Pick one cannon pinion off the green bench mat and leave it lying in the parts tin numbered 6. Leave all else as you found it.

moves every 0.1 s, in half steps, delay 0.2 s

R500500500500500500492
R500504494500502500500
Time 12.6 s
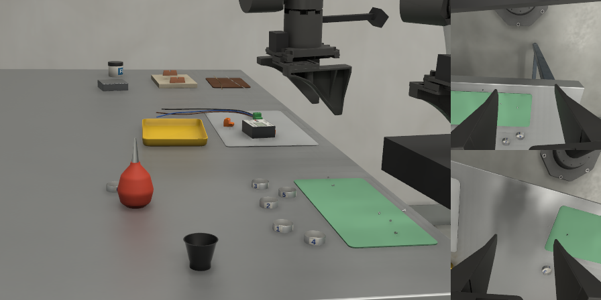C516 R541558518500600499528499404075 L583558448499600500527500404075

R500508486499508501472
R500518469499516501500
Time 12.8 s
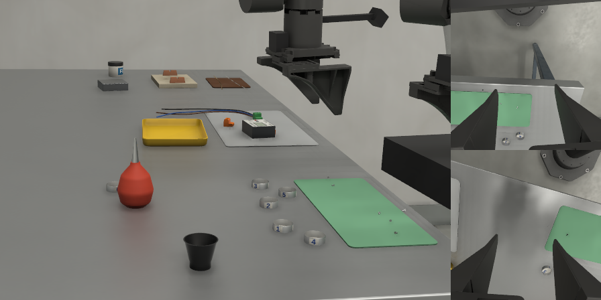C516 R541558517499600499528499404056 L583558448499600500527500404075

R500528449497526503476
R499538435496532504500
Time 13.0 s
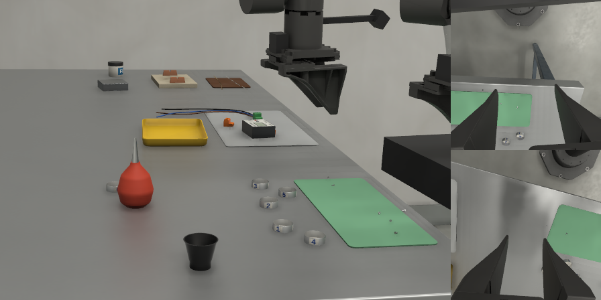C516 R541559515499600499524499403045 L583558448499600500527500404075

R498544425496536504490
R499548424496536504500
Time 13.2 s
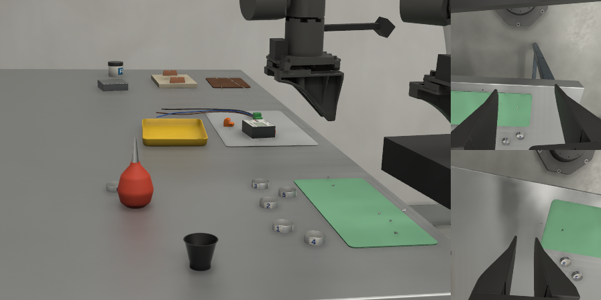C516 R541563509497600498514498401022 L583558448499600500527500404075

R501552428496534504500
R502552443496526504500
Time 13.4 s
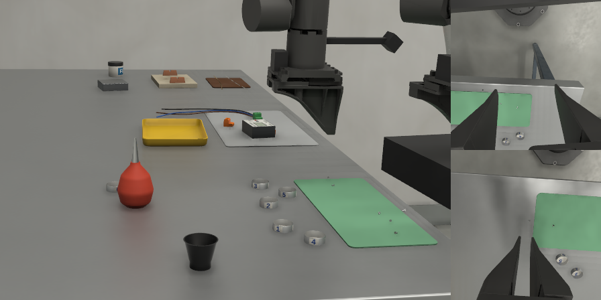C516 R541568500495600496500496400014 L583558448499600500527500404075

R501546462497518503500
R500534480
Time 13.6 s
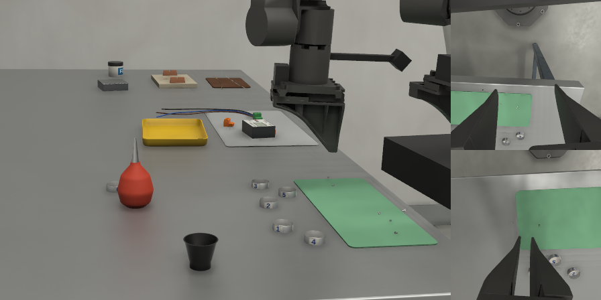C516 R542573495494600495492495400014 L583558448499600500527500404075

R499524493500504500500
R499516499
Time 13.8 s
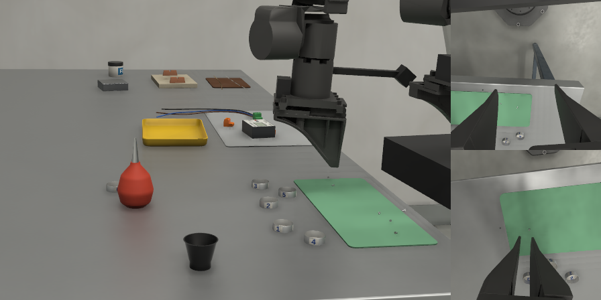C516 R542576494493600495490494401014 L583558448499600500527500404075

hold
hold
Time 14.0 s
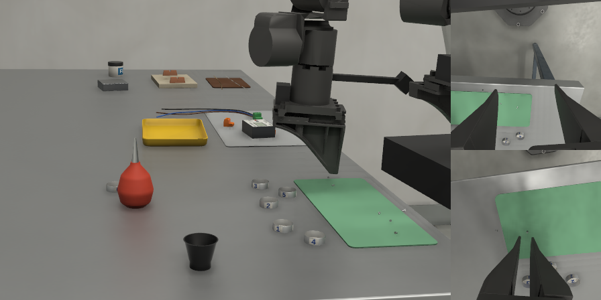C516 R542577493494600495490494401014 L583558448499600500527500404075

R499504501
R497510500
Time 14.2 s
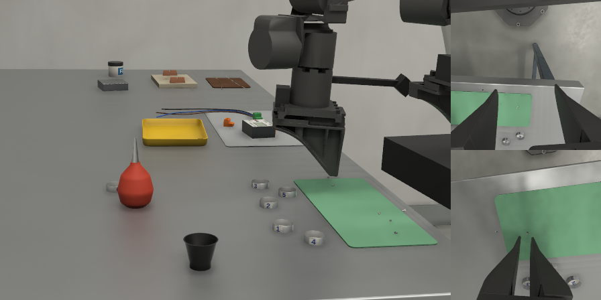C516 R542577493494600495490494401014 L583558448499600500527500404075

R499516499
R497520497
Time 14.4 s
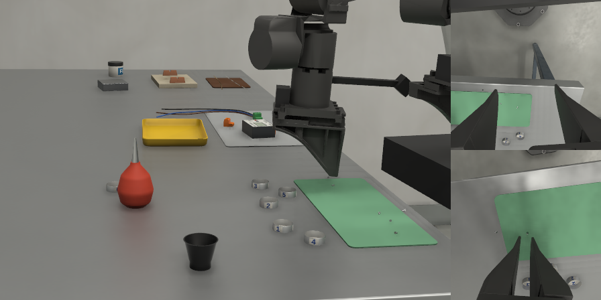C516 R542578493494600495490494401014 L583558448499600500527500404075

R499520499
R497518500
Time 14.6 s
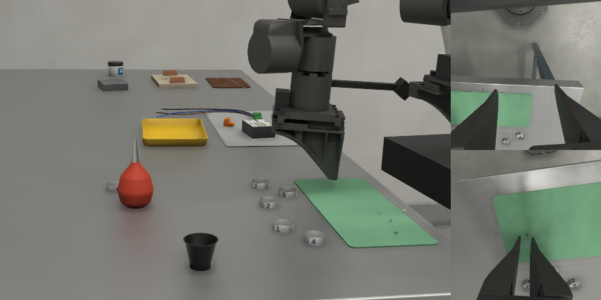C516 R542579493494600495490494401014 L583558448499600500527500404075

R497516500
hold
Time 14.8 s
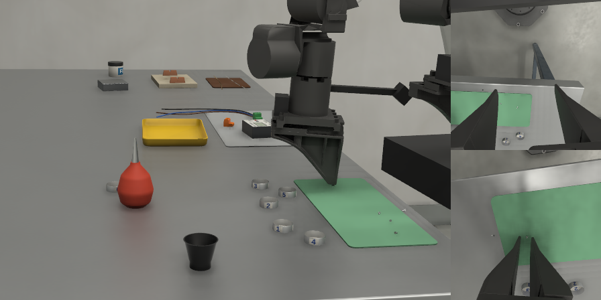C516 R541581493494600495490494401014 L583558448499600500527500404075

hold
hold
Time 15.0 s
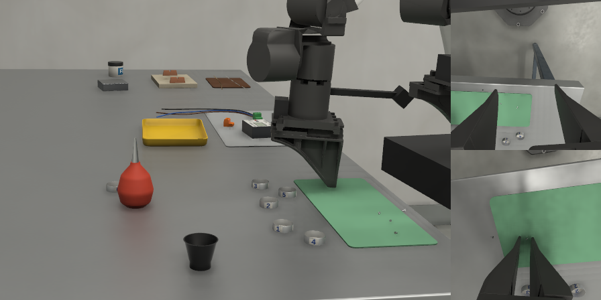C516 R541581493494600495490494401013 L583558448499600500527500404075

R499508501500502500492
hold
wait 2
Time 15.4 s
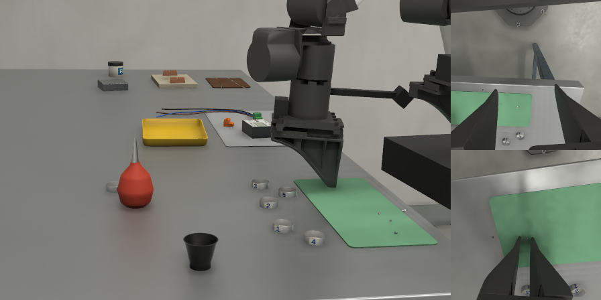C516 R541581493494600494489494401003 L583558448499600500527500404075

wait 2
R497500500501500501500
R490490499500498503500
R465476493497496509500
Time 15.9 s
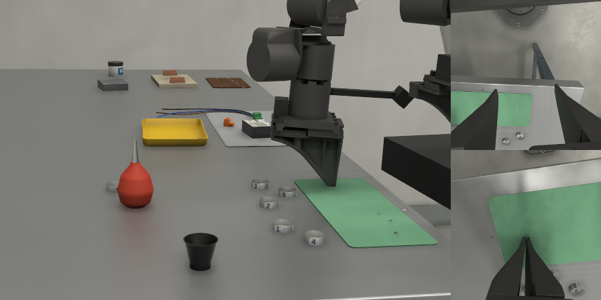C516 R541581493494600494489494401002 L583558448499600500527500404075

R435464484493494516500
R411460480492492523500
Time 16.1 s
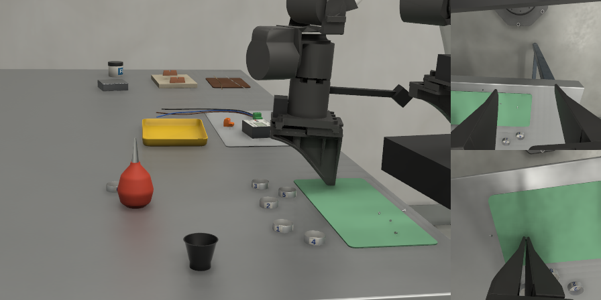C516 R539579492492599493490492401002 L583558448499600500527500404075

R397462477492490526500
R388468477490488527500
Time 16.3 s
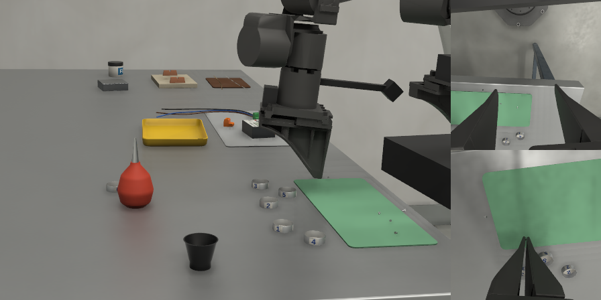C516 R531575490485598490493489401002 L583558448499600500527500404075

R384472478492488528500
R381474481492488528500
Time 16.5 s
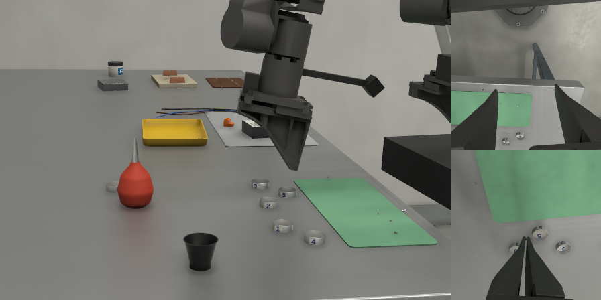C516 R521572487477596486498485401002 L583558448499600500527500404075

R380476483493488530500
R378480487495488531500
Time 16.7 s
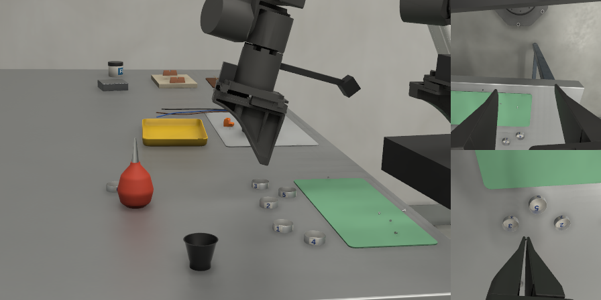C516 R510569485469593482503482402002 L583558448499600500527500404075

R381482490495488531500
R384484493496490530500
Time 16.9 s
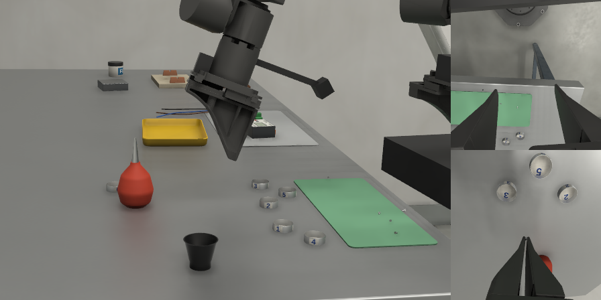C516 R498567484460589479508481402002 L583558448499600500527500404075

R390488495497490528500
R401494498499492527500
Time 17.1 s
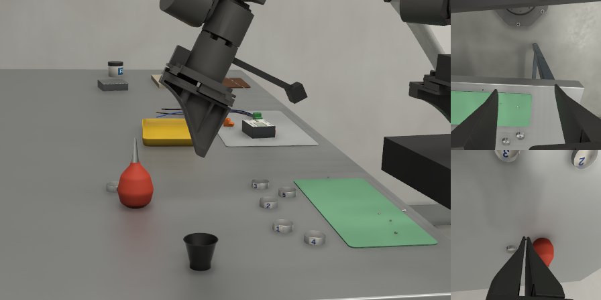C516 R488566483452585476513480403002 L583558448499600500527500404075

R417498502499492524500
R432500503499494518500
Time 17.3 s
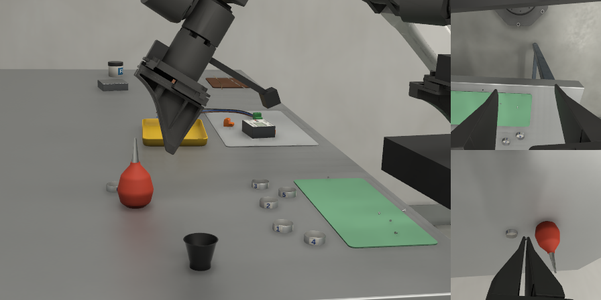C516 R476565483444579474518481404002 L583558448499600500527500404075

R445504505500494514500
R459508505500496511500
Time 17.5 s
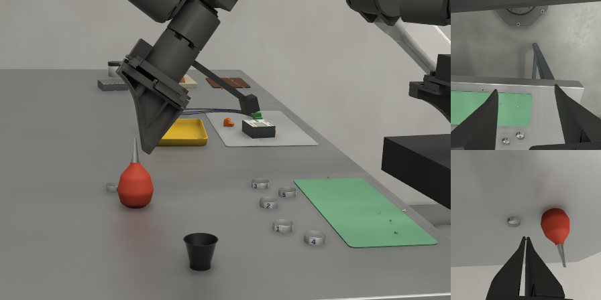C516 R471565483441576473520482404002 L583558448499600500527500404075

R473512502
R484512499499498504500
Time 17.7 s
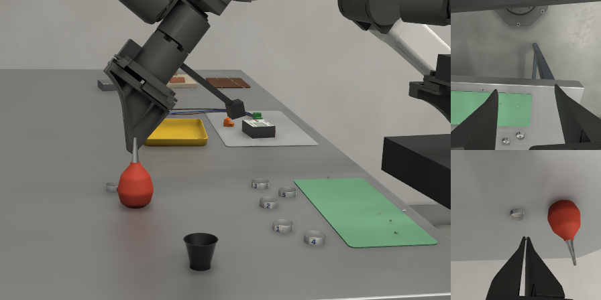C516 R467566484438573472522483404002 L583558448499600500527500404075

R490512499500498503500
R496512499
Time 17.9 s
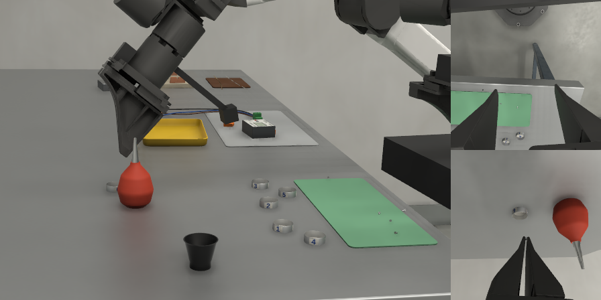C516 R465566483437572472523483404002 L583558448499600500527500404075

R497510500
hold
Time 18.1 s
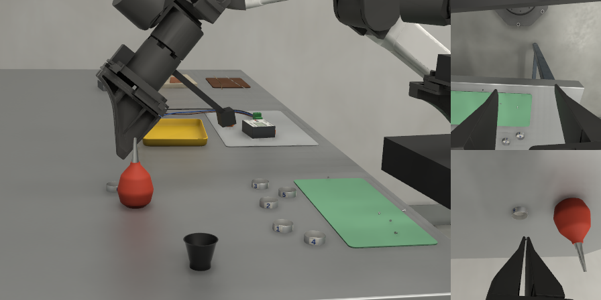C516 R465567483437572472523483404002 L583558448499600500527500404075

hold
hold
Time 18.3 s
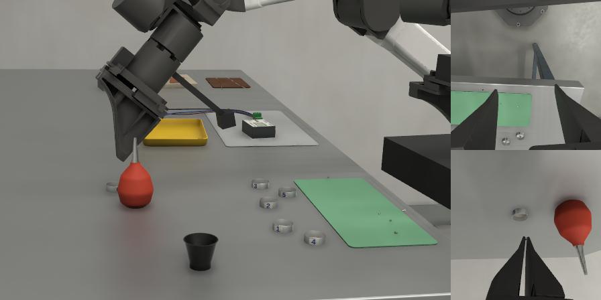C516 R465568483437573472523483404002 L583558448499600500527500404075

R489514503
R480526503
R480532503
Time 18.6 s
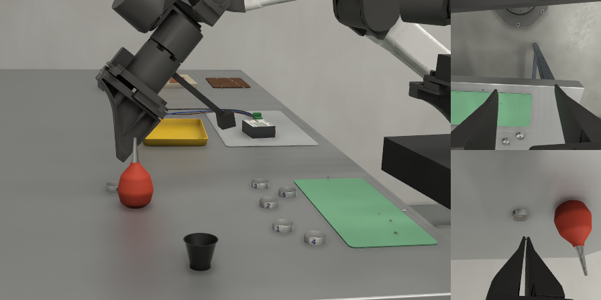C516 R465568484437573472523483404002 L583558448499600500527500404075

R483530500
R490522499
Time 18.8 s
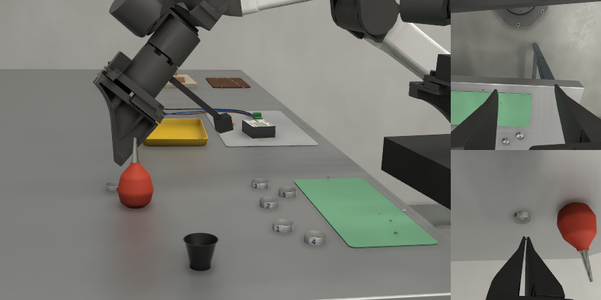C516 R463571484437573472523483404002 L583558448499600500527500404075

R496514499
hold
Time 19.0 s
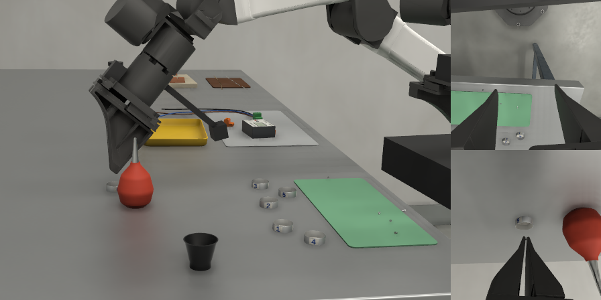C516 R462573484437573472523483404002 L583558448499600500527500404075

hold
hold
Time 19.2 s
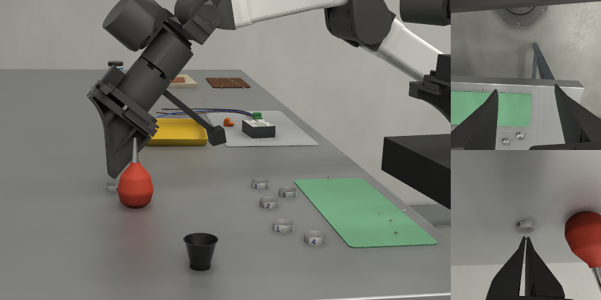C516 R462574484437573472523483404002 L583558448499600500527500404075

R496506499
R496512499
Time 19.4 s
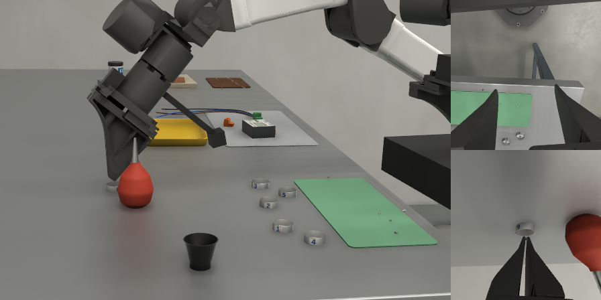C516 R462574484437573472523483404002 L583558448499600500527500404075

R497514497
R499514499
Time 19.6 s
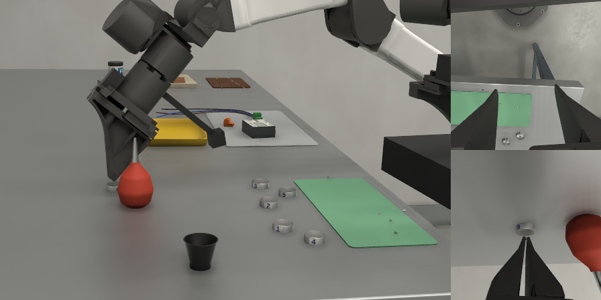C516 R462576484437572472523483404002 L583558448499600500527500404075

hold
R499506499
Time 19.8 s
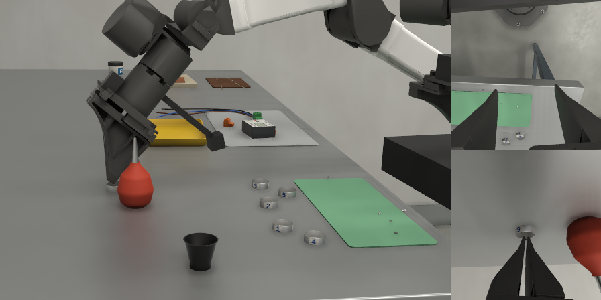C516 R462576484437573472523483404002 L583558448499600500527500404075

hold
hold
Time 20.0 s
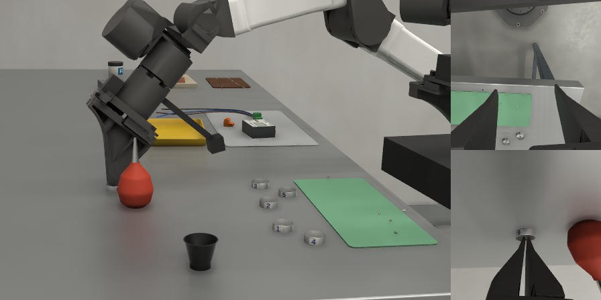C516 R462577484437573472523483404002 L583558448499600500527500404075

R499502499500498500505
hold
R499498499
R503494500
